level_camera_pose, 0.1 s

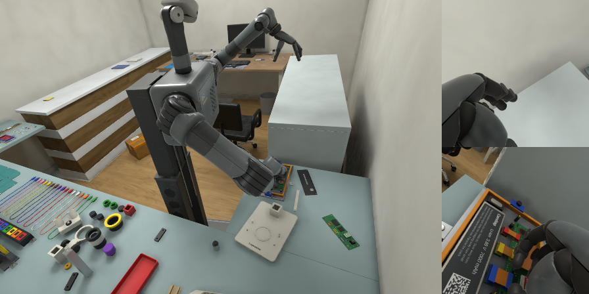R 180 848 838, 0 100 0, 57 0 82, 8, tips 17 29 107, 26 64 109, 6 44 75, -13 40 66. L 296 352 1209, 0 100 0, -98 0 21, 96, tips 17 13 122, 29 -106 123, 6 -107 125, -18 -107 121. Base. Camera 877, -7 58 81, 99 12 0
R545712460500600500557500582008t500500500i500500500m500500500r500500500 L574588552500600500402500521096t500500500i500500500m500500500r500500500 B500500500

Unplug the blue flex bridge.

R545714460501600500556500583008
